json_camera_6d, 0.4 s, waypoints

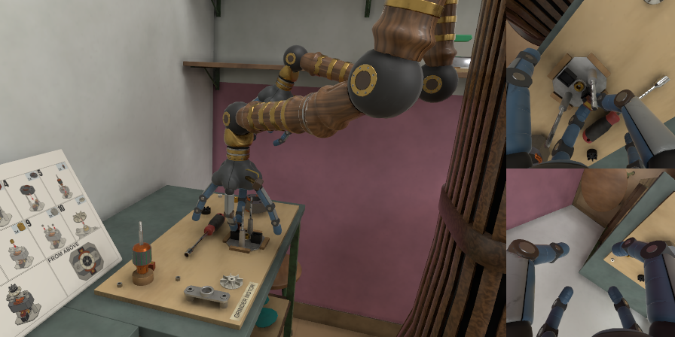R 35 -130 1296, -36 79 50, -51 28 -81, 104, tips 0 -62 179, 62 0 179, 0 62 179, -62 0 179. L -47 146 976, -5 96 27, -28 25 -93, 9, tips 0 14 178, 116 0 177, 0 -14 179, -116 0 177. Base. Camera 471, 4 -96 -27
{"right": {"position": [0.035, -0.130, 1.296], "rotation": [0.781, 0.548, -0.299, -0.508, 0.280, -0.814], "gripper": 0.104, "thumb": [0.000, -0.062, 0.179], "index": [0.062, 0.000, 0.179], "middle": [0.000, 0.062, 0.179], "ring": [-0.062, 0.000, 0.179]}, "left": {"position": [-0.047, 0.146, 0.976], "rotation": [0.959, 0.118, -0.258, -0.280, 0.247, -0.928], "gripper": 0.009, "thumb": [0.000, 0.014, 0.178], "index": [0.116, 0.000, 0.177], "middle": [0.000, -0.014, 0.179], "ring": [-0.116, 0.000, 0.177]}, "base": [0.000, 0.000, 0.000]}

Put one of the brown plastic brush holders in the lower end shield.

{"right": {"position": [0.034, -0.130, 1.296], "rotation": [0.781, 0.548, -0.299, -0.508, 0.280, -0.815], "gripper": 0.104, "thumb": [0.000, -0.061, 0.179], "index": [0.062, 0.000, 0.179], "middle": [0.000, 0.062, 0.179], "ring": [-0.062, 0.000, 0.179]}, "left": {"position": [-0.047, 0.148, 0.978], "rotation": [0.946, 0.127, -0.299, -0.322, 0.240, -0.916], "gripper": 0.000, "thumb": [0.000, 0.005, 0.173], "index": [0.115, 0.000, 0.177], "middle": [0.000, -0.001, 0.171], "ring": [-0.115, 0.000, 0.177]}, "base": [0.000, 0.000, 0.000]}
